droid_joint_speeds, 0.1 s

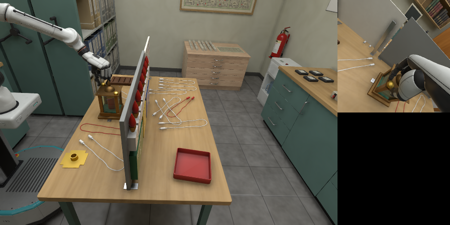R joints -15 6 109 -36 37 23, 645 114 193, 1 -9 -100, 100 -2 1, 9, tips 8 45 177, 34 87 178, 9 63 99, -14 58 88, -31 58 80. Torso joints 471. Base. Camera 994 -990 753, 5 82 -57, 100 -2 6

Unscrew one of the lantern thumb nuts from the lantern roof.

[0.00, 0.00, 0.00, 0.00, 0.00, 0.00, 0.88, 0.016, 0.022, -0.004, -0.014, -0.023, -0.005, 0.000, 0.000, 0.000, 0.000, 0.000, 0.000, 0.000, 0.000, 0.000, 0.000, 0.000, 0.000, 0.00]
